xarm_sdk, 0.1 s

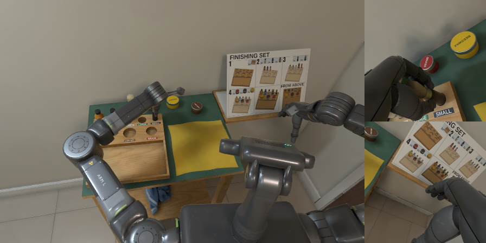R 422 -257 223, 0 0 -100, 100 0 0, 96, tips 15 -12 123, 21 106 124, 4 106 125, -13 107 122, -28 104 102. L 640 224 81, 0 0 -100, -96 -28 0, 16, tips 15 -28 125, 25 -59 126, 6 -60 125, -10 -43 55, -22 -42 51. Base. Camera -89 177 842, 66 -7 -75, -6 -100 5
right.set_servo_cartesian([422.5, -256.8, 223.2, -179.8, -0.1, 90.0])
right.set_gripper_position(850)
right.move_thumb(15.0, -12.0, 123.1)
right.move_index(21.1, 105.6, 124.2)
right.move_middle(4.0, 106.3, 125.3)
right.move_ring(-12.5, 106.7, 121.6)
right.move_little(-28.1, 104.4, 102.2)
left.set_servo_cartesian([639.8, 223.8, 81.5, -179.8, 0.1, -73.9])
left.set_gripper_position(144)
left.move_thumb(14.8, -28.3, 124.9)
left.move_index(24.9, -58.8, 126.1)
left.move_middle(6.3, -60.2, 125.3)
left.move_ring(-10.3, -42.6, 55.4)
left.move_little(-22.2, -42.2, 50.7)
base.move(0.0, 0.0, 0.0)

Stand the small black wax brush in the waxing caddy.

right.set_servo_cartesian([422.6, -256.9, 223.3, -179.9, 0.0, 90.0])
left.set_servo_cartesian([639.6, 223.8, 75.4, -179.8, 0.1, -73.9])
left.set_gripper_position(13)
left.move_thumb(18.1, -51.4, 117.8)
left.move_index(21.6, -46.5, 121.3)
left.move_middle(5.4, -51.5, 121.7)
left.move_ring(-10.5, -42.5, 55.4)
left.move_little(-21.6, -41.7, 51.1)
base.move(-0.3, 0.2, 0.0)
